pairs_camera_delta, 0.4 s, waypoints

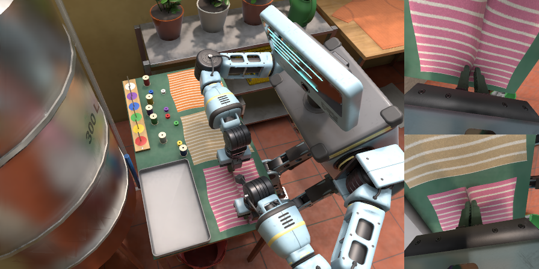R 110 128 1068, 0 57 82, 97 -21 15, 2. L 161 280 984, -1 57 82, 97 -21 15, 12. Base. Camera 983, 0 -57 -82

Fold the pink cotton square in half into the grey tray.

R: position x=+0 y=+1 z=+0 rotation rx=+0.4 ry=-0.2 rz=-0.2 grip=+3 | L: position x=+1 y=+1 z=+3 rotation rx=+0.2 ry=+0.1 rz=-0.1 grip=-7 | base forward=+0 left=+0 turn_left=+0.0
